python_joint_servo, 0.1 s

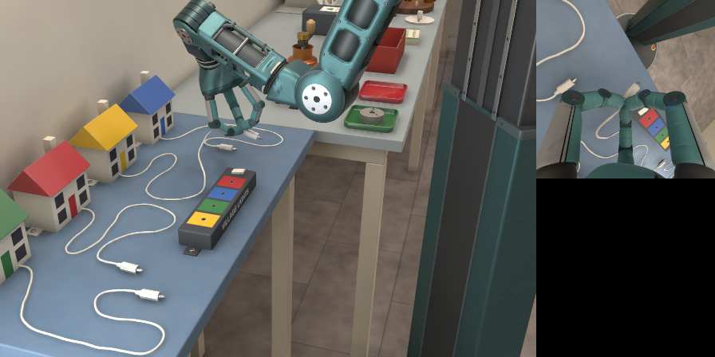R joints 42 15 101 -36 -111 -146, 273 -260 80, -31 26 -92, 18 96 21, 2, tips 0 -11 136, 7 4 134, -8 4 137. Torso joints 757. Base. Camera 544 856 606, -24 -84 -48, -96 28 0
arm.servo_j([0.738, 0.267, 1.766, -0.624, -1.931, -2.544])
arm.gripper.move(0.002)
arm.move_thumb(0.000, -0.011, 0.136)
arm.move_index(0.007, 0.004, 0.134)
arm.move_middle(-0.008, 0.004, 0.137)
torso.move(0.757)
base.move(0.000, 0.000, 0.000)

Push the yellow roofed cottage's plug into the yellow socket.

arm.servo_j([0.690, 0.171, 2.068, -0.599, -1.955, -2.495])
arm.gripper.move(0.000)
arm.move_thumb(0.000, -0.003, 0.130)
arm.move_index(0.000, 0.000, 0.128)
arm.move_middle(0.005, -0.003, 0.127)
